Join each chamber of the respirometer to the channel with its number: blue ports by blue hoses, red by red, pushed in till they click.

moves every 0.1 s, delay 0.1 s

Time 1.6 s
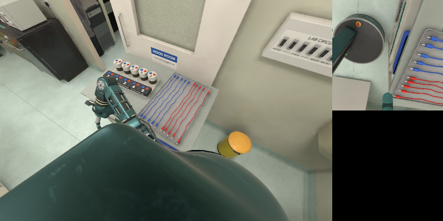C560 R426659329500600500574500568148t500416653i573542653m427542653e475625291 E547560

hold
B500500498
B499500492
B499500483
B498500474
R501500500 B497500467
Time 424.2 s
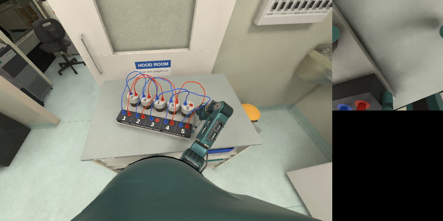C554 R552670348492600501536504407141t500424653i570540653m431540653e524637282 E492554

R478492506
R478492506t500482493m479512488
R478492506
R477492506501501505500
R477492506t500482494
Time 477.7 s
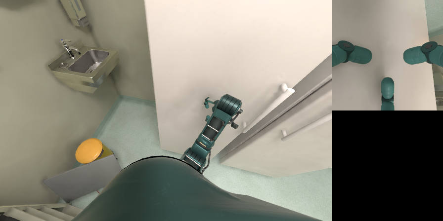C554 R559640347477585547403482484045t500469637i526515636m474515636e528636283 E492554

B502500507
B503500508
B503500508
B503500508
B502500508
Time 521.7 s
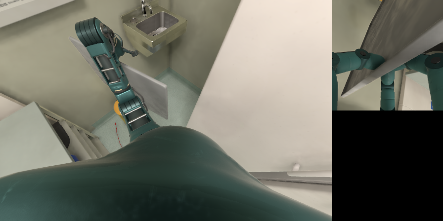C563 R436605366462590522450500413000t500487636i505503638m495503638e467611308 E508563

R478469497501493500500
R479469498501493500500
R479470497500492500500
R478469497500492501500
R478469497501493501500
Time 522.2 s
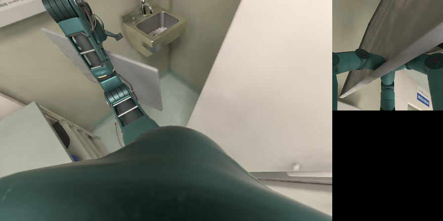C563 R423590365460590516463500407000t500487636i505503638m495503638e459597312 E508563

R478469497501493500500
R479469497501493500500
R479469497501493500500
R479470497500493500500
R482473497500494501500
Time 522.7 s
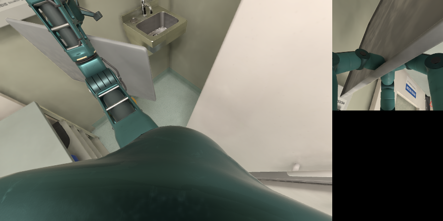C563 R411575364458590511476500403000t500487636i505503638m495503638e452581314 E508563

R484475497501494501500
R487480498501495500500
R491483499501497500500
R496490499
R499494499501499501500
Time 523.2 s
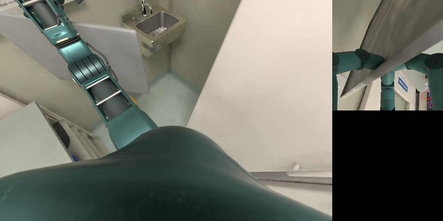C563 R403565363457590507484500401000t500487636i505503638m495503638e449568313 E508563

R501497499
hold
hold
hold
R502497498
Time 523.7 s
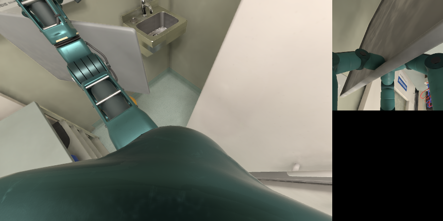C563 R403565363457590507485500401000t500487636i505503638m495503638e449568313 E508563

hold
R502497498
hold
hold
hold
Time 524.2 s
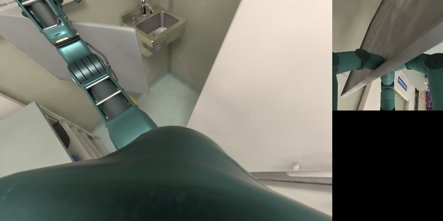C563 R403565363457590507485500401000t500487636i505503638m495503638e449568313 E508563

B499500495
B496500484
B492500470
R503496499500501500500 B488500458
R504496498 B485501447
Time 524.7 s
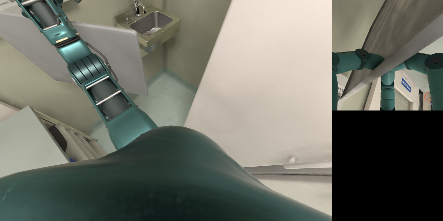C563 R403565363457590506485500401000t500487636i505503638m495503638e449568313 E509563

B482501437
R503497499 B480501431
B479501428
B479501424
B479502424
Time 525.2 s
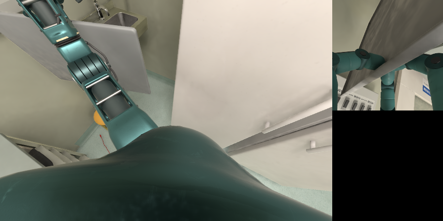C563 R403565363457590507484500401000t500487636i505503638m495503638e446568313 E508563

B479502426
B481501433
B483501440
B485501449
R500498499 B488501459
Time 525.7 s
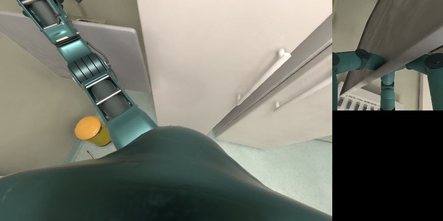C563 R403565363457590507484500401000t500487636i505503638m495503638e447568313 E508563

B492501472
R499498499 B496500486
R499498499 B498500496
B494500501
B487500501
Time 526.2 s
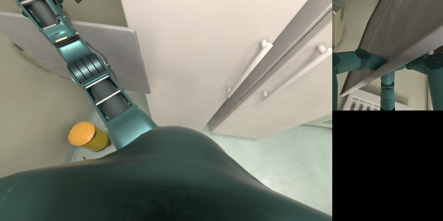C563 R403565363457590506484500401000t500487636i505503638m495503638e448568312 E508563

B480500501
B473500500
B467500500
B460500500
B455500500
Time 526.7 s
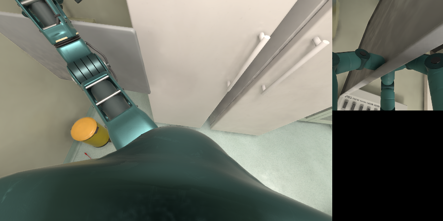C563 R403565363457590507484500401000t500487636i505503638m495503638e449568315 E508563

B450500500
B445500500
B441500500
B437500500
B433500500
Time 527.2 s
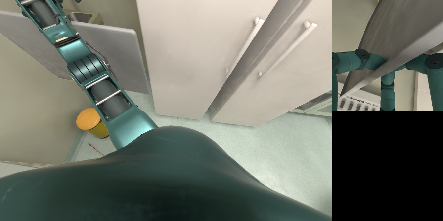C563 R403565363457590507484500401000t500487636i505503638m495503638e449568316 E508563

B431500500
B429500500
B428500500
B427500500
B427500500
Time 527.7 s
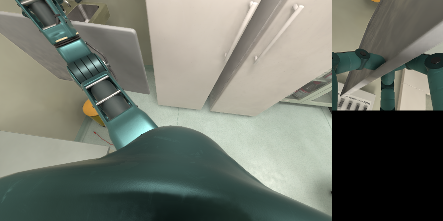C563 R403565363457590507484500401000t500487636i505503638m495503638e449568317 E508563

B428500499
B430500499
B431500500
B433500500
B437500500
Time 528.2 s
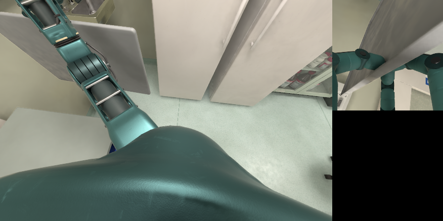C563 R403565363457590507484500401000t500487636i505503638m495503638e449568317 E508563

B441500500
B446500500
B451500500
B456500500
B461500500
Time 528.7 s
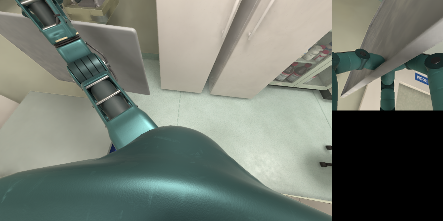C563 R403565363457590507484500401000t500487636i505503638m495503638e449568316 E508563

B467500500
B474500500
B481500500
B488500500
B494500499
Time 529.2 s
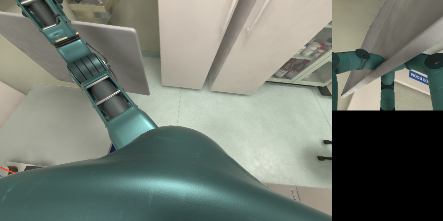C563 R403565363457590507484500401000t500487636i505503638m495503638e449568314 E508563

hold
hold
hold
hold
hold
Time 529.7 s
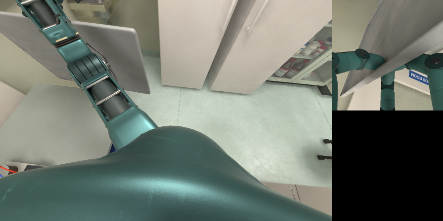C563 R403565363457590507484500401000t500487636i505503638m495503638e448568313 E508563

E505499
E524495
E554489
E588482
E616477
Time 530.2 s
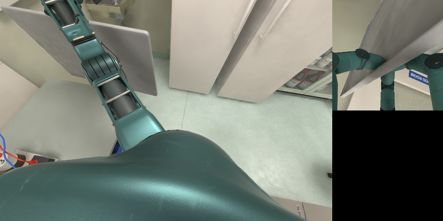C562 R421565374458590512471500404000t500487636i505503638m495503638e459568319 E516561

Ri471483461 E634474
Ri472484461m529483460 E638473
Rm528484461 E627475
E603479
Ri473485462m527484461 E569486
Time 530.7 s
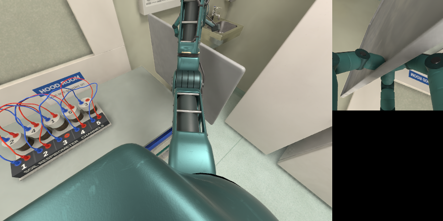C554 R528568391475590536417500444000t500487636i505503638m495503638e522570324 E556554

hold
Ri474485462m526485461
Ri475485462
Rm525485461
Ri476486462m525486461
Rm524486461
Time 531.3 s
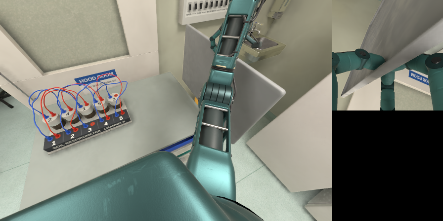C552 R556568383482590540408500460000t500487635i505503637m495503638e538571318 E566552

Rm524486462
R496499499m525486463
R491503501500499500500i474485463m526485463
R486505503500498500500m527485463
R485506504501498499500i473484463m527484463
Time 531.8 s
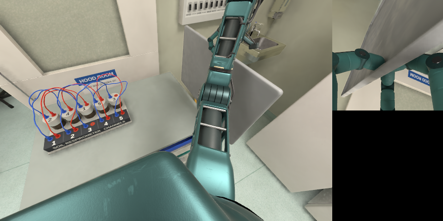C552 R552570384482590539409499459000t500487635i505503637m495503637e536573319 E566552

R485506504501498499500m528484463
R485506503500498500500i472484463
R486505503500498500500
R487507502501498499500m529483463
R490507501i471483463
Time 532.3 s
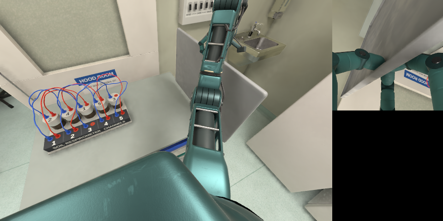C552 R545574387481590539410500456000t500487635i505503637m495503637e532576319 E566552

R494508500501500498500m529483462
R497508500501500498500i471483462
R499508499501500498500
R499508498502500498500m530483461
R498508497502500497500
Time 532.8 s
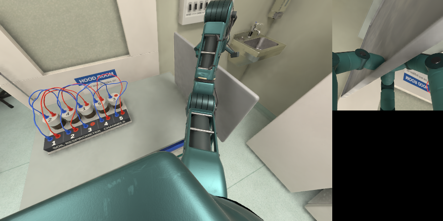C552 R543580388483590540411503455000t500487636i505503638m495503638e529582319 E566552

R494506496502500495500
R488503493503500494500
R482502491504500493500t500522479
R477501489505500491500
R474501487505500490500
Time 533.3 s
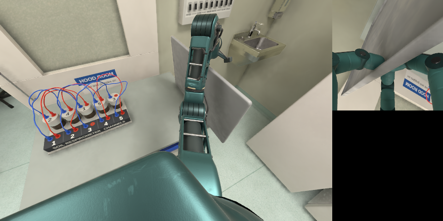C552 R537584385492589545411514456000t500487636i505503638m495503638e523591318 E566552

R472503486505500490500
R471505486505500489500
R470506486505500489500
R470507486505500489500
R470508485505500489500
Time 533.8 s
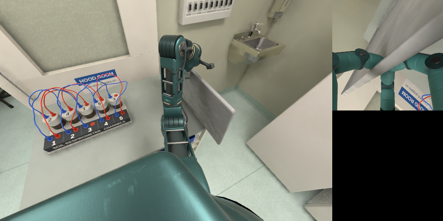C552 R523587379508584553416534458000t500487636i505503638m495503638e507603313 E566552

R470510485505500489500
R471511486505500490500
R472513487505500490500
R473514487505499490500
R473517487505499490500
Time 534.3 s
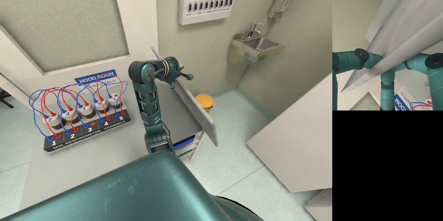C552 R507594372522577560424552462000t500486636i505503638m495503638e492616303 E566552

R474519488505500490500
R475520489504500491500
R476521489504500491500
R477522490505500491500
R478523490505500491500t500523478
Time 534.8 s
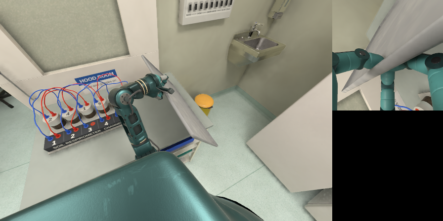C552 R493604366534567566434567466000t500487636i505503638m495503638e483628288 E566552

R479524490504500491500
R479525490504500491500
R480526491504500492500
R481526491504500492500
R482527492504500493500
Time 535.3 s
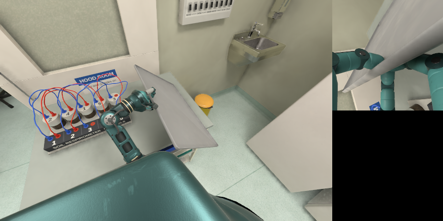C552 R482617361543555571445579472000t500487636i505503638m495503638e482636275 E566552

R483527492504500493500
R484527492503501494500
R485527493503500494500
R487526494503500495500
R488526494503500496500
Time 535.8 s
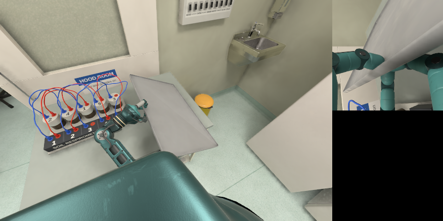C552 R472632357550545574455587477000t500487636i505503638m495503638e482640267 E566552

R490525495503500496500
R490525495502500496500
R491524495502500496500t500522480
R493521496
R494520497501500499500
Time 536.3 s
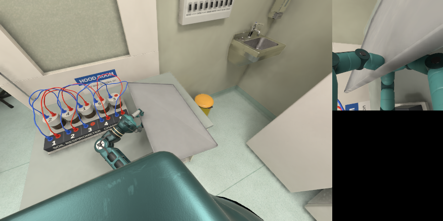C552 R467646355553538576463591481000t500487636i505503638m495503638e480640265 E566552

R495520497501500499500
R495519497
R496517498
R496516498500500502500
R497515498499500503500
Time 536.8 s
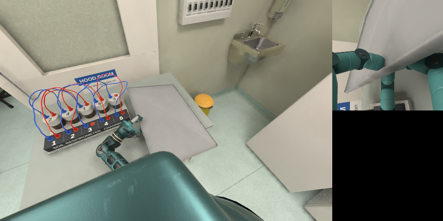C552 R464657353554537576464591481000t500487636i505503638m495503638e477638265 E566552

R497514498499500504500
R498512499499500505500
R498511499499500505500
R499509499498500506500
R499509499498500506500
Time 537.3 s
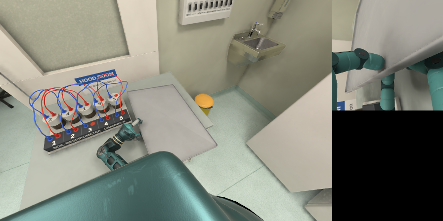C552 R463663353552540575460589479000t500486636i505503638m495503638e476637266 E566552

R499508499498501506500
R499508499498501506500
R499508500498500507500
R500506500498500506500
hold
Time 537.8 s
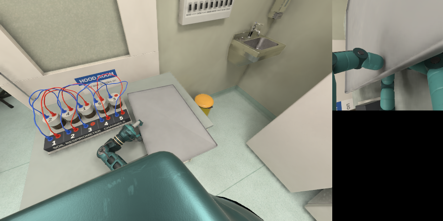C552 R462668353549547574454586476001t500485635i505503638m495503639e475637266 E566552

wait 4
R501500501t500524482m530483459
hold
hold
Rt500523483i471483463m529483461
R500501501498502502500t500512493i483490485m517490484
R501501501496504503500t500499500i499500500m501500500
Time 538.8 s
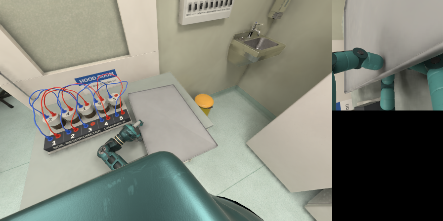C552 R462668353549547573454585476001t500485635i505503639m495503639e476637266 E566552

R501501501495505505500i501500500m499500500
R502501500495505505500t500498499i501501499
R501500501495505504500i501501498m499500498
R501500501495505503500t500497500i502501499m499501498
R501500500494504503500t500492501i510506498m490506496
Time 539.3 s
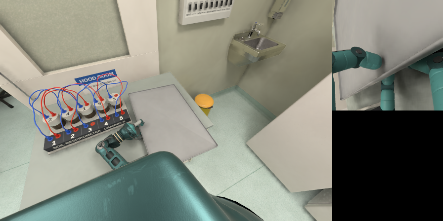C552 R463670353552555565448581473007t500483635i507504639m492504641e473634270 E566552

R501500500494504503500t500487502i514508498m483510495
R500500501495505503500t500491501m483510494
R500500501495505502500t500497501m487507495
R500500501495504503500t500502500i502501500m493504496
R500500500495504503500t500504500m498501497
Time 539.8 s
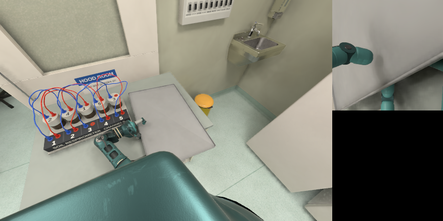C552 R464671353555565553441575469039t500471637i521512637m473515635e470630275 E566552

R500500500495504503500t500504500m501500499
R501501500494505502500m503498500
R501500500495505502500m505497500
R501500500496504502500m506497501
R499500499497502502500m506496501
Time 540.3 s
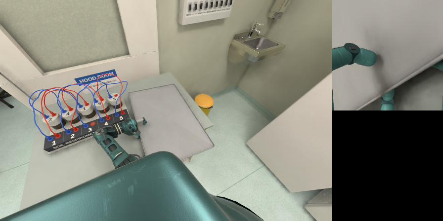C552 R464671353556571543436570468037t500476637i521512637m473516634e467626279 E566552

R496500497m506497501
R494499496i500500499m505497500
R494499496m505497499
R493499496
R493499496
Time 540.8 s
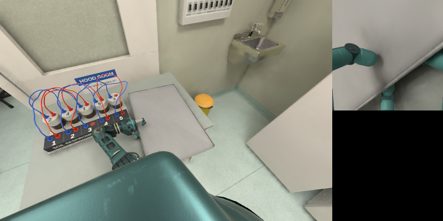C552 R462672352555573540434568467032t500476637i521512636m479512637e465623280 E566552

R494498496
R494498496
R494499496
R494499496i500500501
R493499496
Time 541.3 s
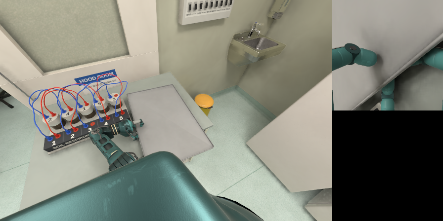C552 R459672350555573540434568467031t500476637i521512636m480512637e463622279 E566552

R494498495
R497491494m501499498
R501483492
R505474488
R507469485
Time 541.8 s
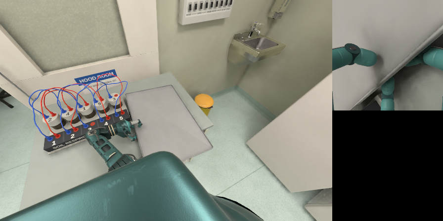C552 R458668348555573540434568467032t500476637i521512637m479512637e464624277 E566552

R507473486m502499497
R505480490
R502489495
hold
Rm503498498
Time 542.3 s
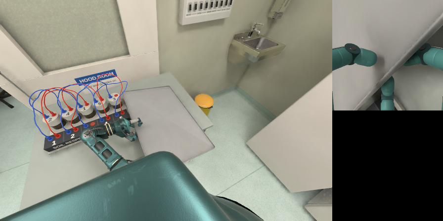C552 R460657342555573540434568467033t500476637i521512637m478513636e469631272 E566552

hold
R500499500
R501503502500500501500
R502508506499501502500
R503511508498501503500
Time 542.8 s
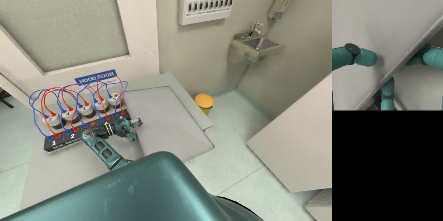C552 R461659343555574539433567467032t500476637i521512637m479512636e469630273 E566552

R504511509498500503500
R504512509499500503500
R504512508499501503500
R504511508498501503500
R504511508498500503500m502499500
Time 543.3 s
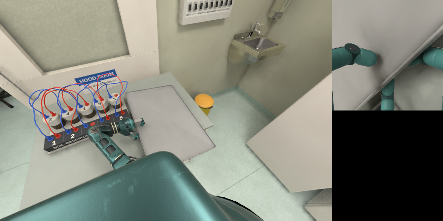C552 R462666347551578536430562465032t500476637i521512637m479512636e469629276 E566552

R504511508499500503500
R504510507499500503500m501499500
hold
R501501501
hold
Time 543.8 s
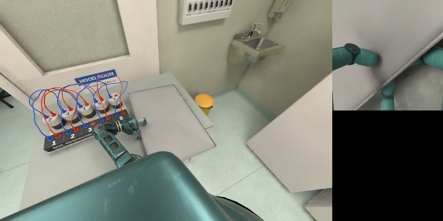C552 R463670350549580535428560464032t500476637i521512637m479512637e470628278 E566552

R500499500
R500498500t500497500i502501500m500500499
R500497500t500492500i507504500m494503499
R500496500499500501500t500489505i512507507m487507506
R500496500t500485514i515509515m481511515
R500497500499500502500t500484514i513507513m479512515
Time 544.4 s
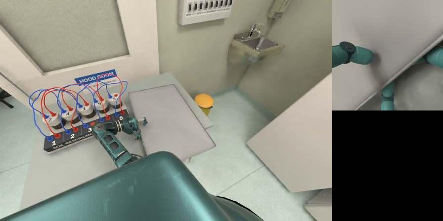C552 R464669350548580534428559463045t500469638i527515638m473515638e470628278 E566552

R500498499499500502500i513507510m480512511
R501498499499500502500i508505505m495503503
R501499499498500502500i507504504m504498500
R501500499498500502500i506504502
R501501500498500502500t500498500m505497499
